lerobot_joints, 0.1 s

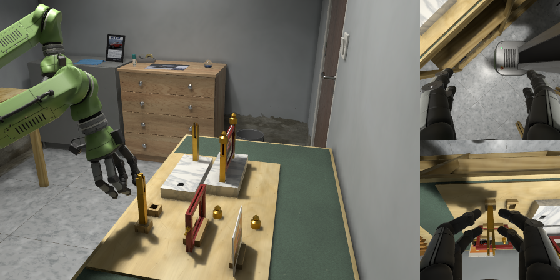R joints 1 -44 32 124 124 118 94, 323 -271 121, 25 -28 -93, 75 67 0, 29, tips 19 -22 147, 18 23 146, -18 22 146, -18 -22 146. L joints 1 -63 84 98 126 164 113, 306 128 222, -1 -30 -95, -100 2 0, 126, tips 18 74 147, 18 -74 147, -18 -74 147, -18 74 147. Torso joints 803. Base. Camera 58 -990 549, 54 75 -38, 82 -58 1
{"right_j1.pos": 0.8, "right_j2.pos": -44.4, "right_j3.pos": 32.0, "right_j4.pos": 123.8, "right_j5.pos": 124.2, "right_j6.pos": 117.6, "right_j7.pos": 94.1, "right_grip.pos": 23, "right_thumb_x.pos": 18.5, "right_thumb_y.pos": -22.2, "right_thumb_z.pos": 146.6, "right_index_x.pos": 18.4, "right_index_y.pos": 22.9, "right_index_z.pos": 146.2, "right_middle_x.pos": -18.4, "right_middle_y.pos": 22.3, "right_middle_z.pos": 146.4, "right_ring_x.pos": -18.4, "right_ring_y.pos": -22.4, "right_ring_z.pos": 146.2, "left_j1.pos": 1.4, "left_j2.pos": -63.2, "left_j3.pos": 83.6, "left_j4.pos": 98.1, "left_j5.pos": 125.5, "left_j6.pos": 163.8, "left_j7.pos": 112.6, "left_grip.pos": 100, "left_thumb_x.pos": 18.4, "left_thumb_y.pos": 74.0, "left_thumb_z.pos": 146.6, "left_index_x.pos": 18.4, "left_index_y.pos": -74.1, "left_index_z.pos": 146.5, "left_middle_x.pos": -18.4, "left_middle_y.pos": -74.1, "left_middle_z.pos": 146.5, "left_ring_x.pos": -18.4, "left_ring_y.pos": 74.1, "left_ring_z.pos": 146.5, "t1.pos": 802.8, "forward.pos": 0.0, "left.pos": 0.0, "turn_left.pos": 0.0}

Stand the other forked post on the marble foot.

{"right_j1.pos": 3.4, "right_j2.pos": -42.6, "right_j3.pos": 31.8, "right_j4.pos": 121.9, "right_j5.pos": 125.7, "right_j6.pos": 116.9, "right_j7.pos": 92.3, "right_grip.pos": 23, "right_thumb_x.pos": 18.5, "right_thumb_y.pos": -22.1, "right_thumb_z.pos": 146.7, "right_index_x.pos": 18.4, "right_index_y.pos": 23.0, "right_index_z.pos": 146.2, "right_middle_x.pos": -18.4, "right_middle_y.pos": 22.0, "right_middle_z.pos": 146.4, "right_ring_x.pos": -18.4, "right_ring_y.pos": -22.0, "right_ring_z.pos": 146.3, "left_j1.pos": 1.3, "left_j2.pos": -63.1, "left_j3.pos": 83.7, "left_j4.pos": 98.0, "left_j5.pos": 125.5, "left_j6.pos": 163.9, "left_j7.pos": 112.6, "left_grip.pos": 100, "left_thumb_x.pos": 18.4, "left_thumb_y.pos": 74.0, "left_thumb_z.pos": 146.6, "left_index_x.pos": 18.4, "left_index_y.pos": -74.1, "left_index_z.pos": 146.5, "left_middle_x.pos": -18.4, "left_middle_y.pos": -74.1, "left_middle_z.pos": 146.5, "left_ring_x.pos": -18.4, "left_ring_y.pos": 74.1, "left_ring_z.pos": 146.5, "t1.pos": 802.7, "forward.pos": -0.1, "left.pos": 0.1, "turn_left.pos": 0.0}
